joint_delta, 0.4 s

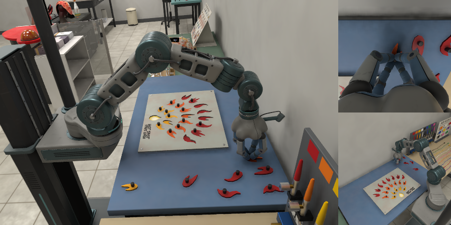R joints 45 -41 42 79 0 54 132, 666 -148 25, 8 0 -100, -71 -71 -6, 6, tips 0 -12 157, 13 0 157, 0 13 158, -12 0 157. Torso joints 581. Base. Camera 459 -831 642, -7 84 -53, 100 2 -9

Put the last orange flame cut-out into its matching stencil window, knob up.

R497497470507500523502494t500511494i483500491m500482490r516500491 B500500500
